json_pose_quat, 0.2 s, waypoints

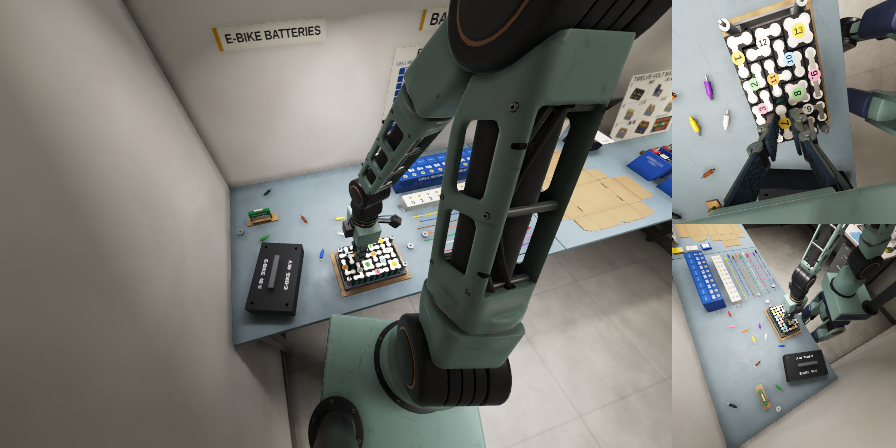R 321 108 115, -1 0 -100, -93 -36 1, 19. Base. Camera -9 143 752, 56 6 -83, 10 -99 0
{"arm": {"position": [0.321, 0.108, 0.115], "rotation": [0.002, 0.825, -0.565, -0.005], "gripper": 0.019}, "base": [0.000, 0.000, 0.000]}

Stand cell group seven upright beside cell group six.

{"arm": {"position": [0.321, 0.108, 0.104], "rotation": [0.001, 0.826, -0.564, -0.005], "gripper": 0.009}}
